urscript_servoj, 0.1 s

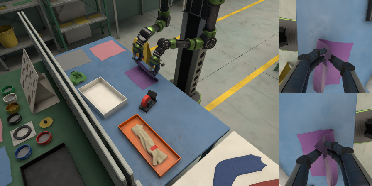R joints -25 -10 113 -22 -63 -149, 453 -96 83, 8 -1 -100, -99 6 -8, 0, tips 0 -6 146, 12 5 147, -12 5 148. L joints -22 -11 113 -20 -62 -152, 454 110 83, 8 0 -100, 100 5 8, 0, tips 0 6 147, 12 -5 147, -12 -6 147. Torso joints 697. Base. Camera 1140 888 944, -40 -57 -72, -80 60 -3
servoj([-0.4319, -0.1827, 1.9685, -0.3821, -1.0948, -2.6003]) # right
rq_move(255) # right
set_thumb([0.000, -0.006, 0.146]) # right
set_index([0.012, 0.005, 0.147]) # right
set_middle([-0.012, 0.005, 0.148]) # right
servoj([-0.3868, -0.1954, 1.9795, -0.3445, -1.0787, -2.6535]) # left
rq_move(255) # left
set_thumb([0.000, 0.006, 0.147]) # left
set_index([0.012, -0.005, 0.147]) # left
set_middle([-0.012, -0.006, 0.147]) # left
set_torso([0.697])
set_base([0.000, 0.000, 0.0000])

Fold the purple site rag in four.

servoj([-0.3602, -0.0444, 1.8569, -0.2564, -1.2348, -2.7132]) # right
set_thumb([0.000, 0.014, 0.135]) # right
set_index([0.012, -0.010, 0.140]) # right
set_middle([-0.012, -0.011, 0.140]) # right
servoj([-0.3268, -0.0527, 1.8658, -0.2324, -1.2348, -2.7553]) # left
set_thumb([0.000, -0.014, 0.136]) # left
set_index([0.012, 0.010, 0.140]) # left
set_middle([-0.012, 0.009, 0.140]) # left
set_base([0.000, 0.000, -0.0001])
